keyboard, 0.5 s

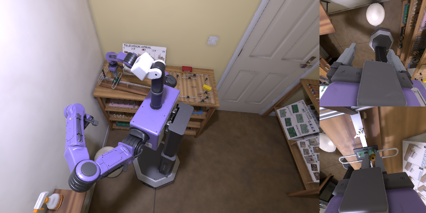R -346 1113 1081, 0 100 0, 22 0 98, 18. L -380 911 421, 0 100 0, 41 0 91, 94. Base. Camera 1233, 5 83 55, 100 -6 0

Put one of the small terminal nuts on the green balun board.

R> f13 s1 x18
